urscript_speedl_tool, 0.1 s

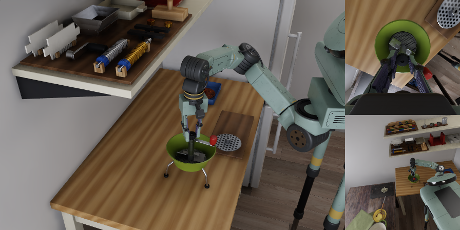R 68 755 972, 0 100 0, 97 0 24, 28. Base. Camera 945, 0 57 82, 100 0 0

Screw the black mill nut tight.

speedl(in_tool([0.006, -0.001, 0.003, 0.01, 0.01, 1.97]), a=5)
rq_move(255)
set_base([0.000, 0.000, 0.00])
